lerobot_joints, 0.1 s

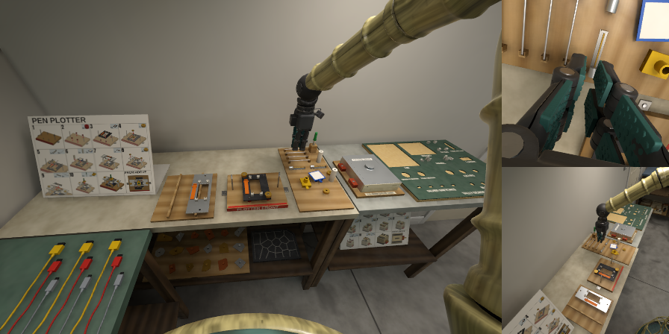R joints 142 13 12 94 -22 -53 107, 798 -235 123, -1 1 -100, -100 1 1, 12. Torso joints 530. Base. Head -3 39. Camera 136 -5 550, 78 -4 -63, -5 -100 0
{"j1.pos": 142.4, "j2.pos": 13.4, "j3.pos": 12.3, "j4.pos": 93.6, "j5.pos": -22.4, "j6.pos": -53.0, "j7.pos": 106.7, "grip.pos": 10, "t1.pos": 530.2, "forward.pos": 0.0, "left.pos": 0.0, "turn_left.pos": 0.0, "pan.pos": -2.9, "tilt.pos": 38.9}

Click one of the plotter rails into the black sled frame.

{"j1.pos": 138.5, "j2.pos": 13.7, "j3.pos": 11.6, "j4.pos": 90.8, "j5.pos": -23.5, "j6.pos": -51.3, "j7.pos": 103.8, "grip.pos": 10, "t1.pos": 530.2, "forward.pos": 0.0, "left.pos": 0.1, "turn_left.pos": 0.0, "pan.pos": -2.8, "tilt.pos": 39.0}
